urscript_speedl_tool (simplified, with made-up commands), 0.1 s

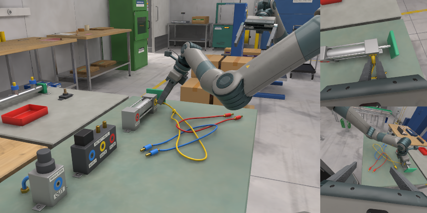R 404 161 1277, -42 60 -68, -86 -3 50, 128. L 4 400 1217, -48 86 17, 33 0 94, 14. Camera 1310, 0 33 94, 100 0 0

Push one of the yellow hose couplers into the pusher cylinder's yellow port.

right: speedl(in_tool([0.000, -0.003, -0.001, 0.00, 0.00, 0.00]), a=5)
right: rq_move(0)
left: speedl(in_tool([0.031, 0.002, 0.019, 0.02, 0.10, 0.01]), a=5)
left: rq_move(255)
